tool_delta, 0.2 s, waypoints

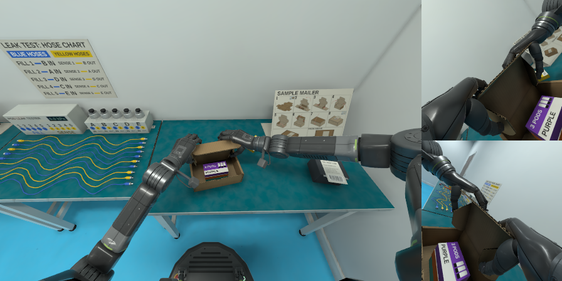R 66 521 428, -52 83 21, -68 -55 48, 67, tips 15 5 125, 21 86 126, 4 89 125, -13 89 121, -27 89 109. L -65 507 401, 22 81 54, -32 58 -75, 69, tips 14 -5 124, 21 -88 126, 4 -89 126, -13 -89 122, -28 -90 109. Base. Head 0 47. Camera 677, 0 74 67, 100 0 0

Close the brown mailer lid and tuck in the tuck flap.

R501498503501500500499t500501500i500501500m500499500r500499500l500501500 L505498501500501500499t505498500i500499500r500499500l500499500 B500500500 E499499
